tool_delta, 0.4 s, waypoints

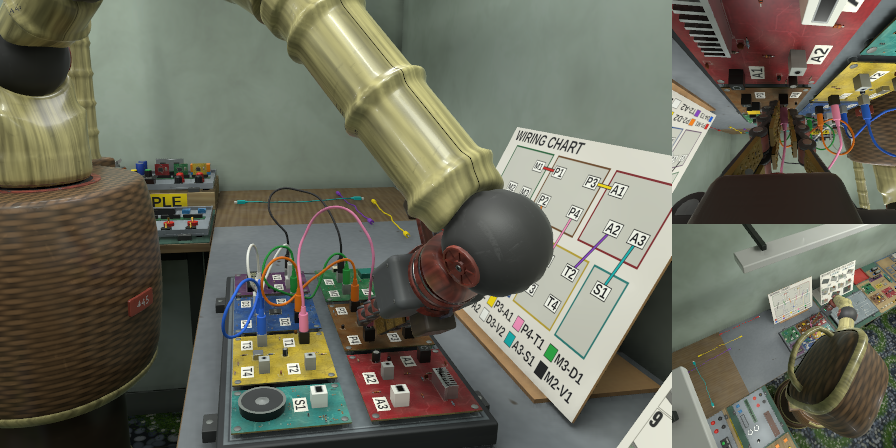R 51 281 619, -27 57 78, -95 -2 -31, 10. Base. Camera 1160, 0 26 97, 100 -1 0

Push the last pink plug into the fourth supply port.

R508500507500501500491 B500500500
